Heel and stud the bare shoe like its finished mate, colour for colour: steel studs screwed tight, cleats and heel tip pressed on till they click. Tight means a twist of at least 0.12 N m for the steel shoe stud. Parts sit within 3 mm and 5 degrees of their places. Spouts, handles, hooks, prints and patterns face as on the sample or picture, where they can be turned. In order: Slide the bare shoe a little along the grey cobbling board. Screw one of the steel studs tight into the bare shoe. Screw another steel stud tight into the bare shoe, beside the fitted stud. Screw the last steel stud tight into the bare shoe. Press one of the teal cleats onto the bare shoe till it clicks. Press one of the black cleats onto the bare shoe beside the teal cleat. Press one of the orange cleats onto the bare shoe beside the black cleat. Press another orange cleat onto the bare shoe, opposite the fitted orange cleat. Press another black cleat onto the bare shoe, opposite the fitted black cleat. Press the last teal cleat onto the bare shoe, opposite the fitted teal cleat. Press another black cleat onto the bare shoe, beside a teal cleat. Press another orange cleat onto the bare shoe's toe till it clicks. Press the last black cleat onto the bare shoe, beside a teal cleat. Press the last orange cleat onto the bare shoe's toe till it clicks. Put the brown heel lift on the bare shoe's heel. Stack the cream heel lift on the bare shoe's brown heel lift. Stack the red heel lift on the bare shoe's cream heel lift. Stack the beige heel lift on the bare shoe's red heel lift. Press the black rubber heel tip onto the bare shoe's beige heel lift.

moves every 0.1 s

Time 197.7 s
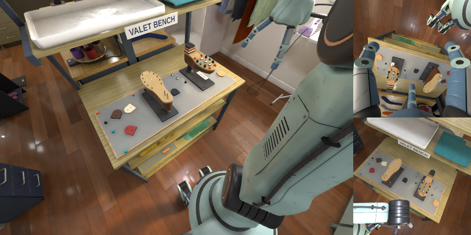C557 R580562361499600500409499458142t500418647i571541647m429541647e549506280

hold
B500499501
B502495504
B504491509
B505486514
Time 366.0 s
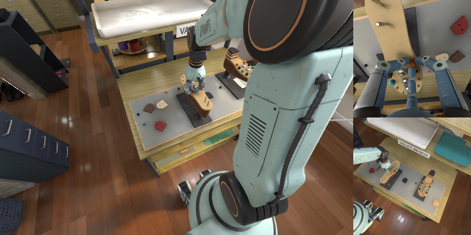C557 R520617368500600500404500527017t500484647i514508646m486508647e537512294

R500490500t500498500i501501500
R500489500t500499500
R500493500t500499500i501500500
R500497500
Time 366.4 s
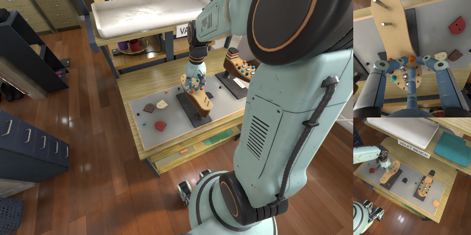C557 R520613368500600500404500527021t500482647i516509647m484509647e537511292

hold
hold
R500501500t500505500i496498500m505497500
R500502500
Rt500505500i495498500m506497500
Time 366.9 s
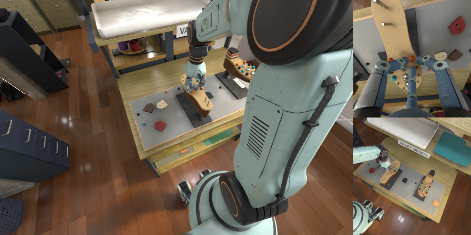C557 R520613368500600500404500527015t500485647i514508647m487507647e537511292

R500501500t500505500i495498500m506497499
R500501500t500505500i495498500m506497499
R500501500t500505500i495497500m505497500
R500502500t500505500i495497500m504498500
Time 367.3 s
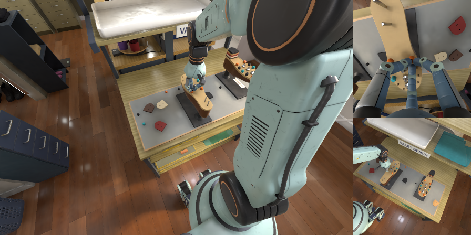C557 R520614368500600500404500527002t500491647i509505647m493504647e537511293

R500503500t500505500i495497500m504498500
R500506500t500504498i495497497m505497497
R500509500t500505497i494496496m507496496
R500512500t500512494i486492491m515491491
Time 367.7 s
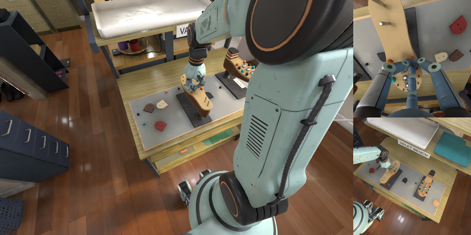C557 R520615368500600500404499527000t500493647i507504647m493504647e537512293

R500514500t500508497i491494495m510494495
R500514500
R500514500
hold
hold
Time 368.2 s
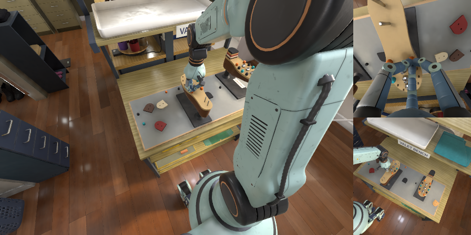C557 R519615369500600501404499527000t500493647i507504647m494504647e537512294

R495500499t500505497i493496496m508495496
R488488498t500494499i502501498m498501498
R472492497499501500500t500484500i514508500m486508500
R458505495t500481500i517510500m482511500
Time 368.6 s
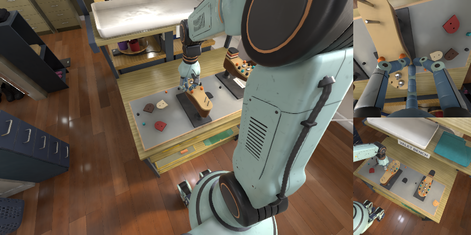C557 R511613367500600500404500528015t500482647i513507646m487507646e536512293

R450518494500501500500
R447524495
R448526495
R448527494500501501500t500499500
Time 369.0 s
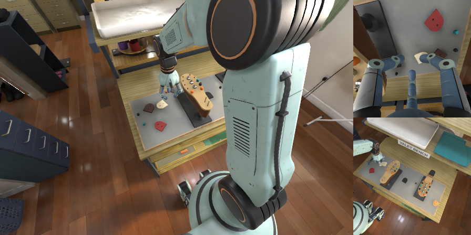C557 R488624364501600499404501528039t500473647i524514646m476514647e527516298

R448528494
R449528494500501501500
R450528495
R449529495
